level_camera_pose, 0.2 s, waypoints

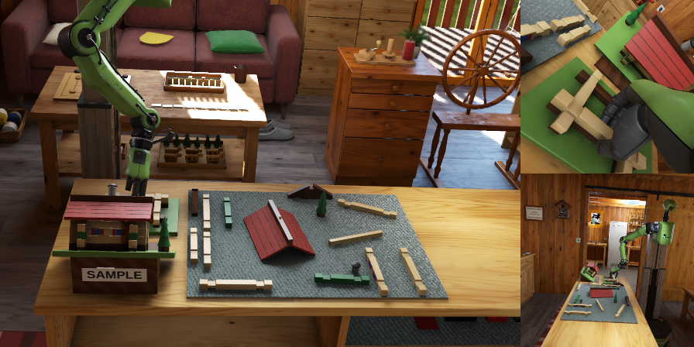R -277 989 1588, -17 99 -1, 10 1 -99, 21, tips 15 28 124, 24 65 125, 6 65 125, -10 42 56. Base. Camera 1036, 4 49 87, 100 -8 0
R431747647483599499510501401021t500500500i500500500m500500500r500500500 B500500500

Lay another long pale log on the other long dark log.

R431746647483599499510500401025t500497500i500503500m500503500r500498508
